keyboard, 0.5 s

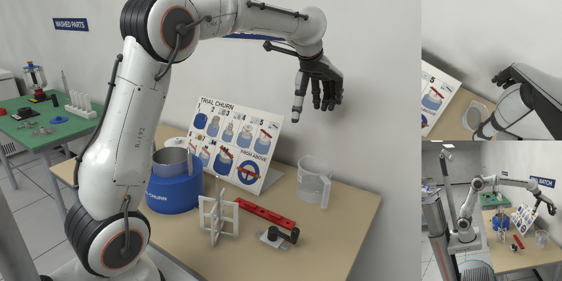R 302 325 858, -2 100 -1, 70 2 71, 136, tips 21 -14 176, 30 147 177, 5 147 178, -18 147 172, -39 146 146. Base. Camera 641, -1 44 90, 100 3 0

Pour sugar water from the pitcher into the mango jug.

> d34 f81 s13 e19 l1
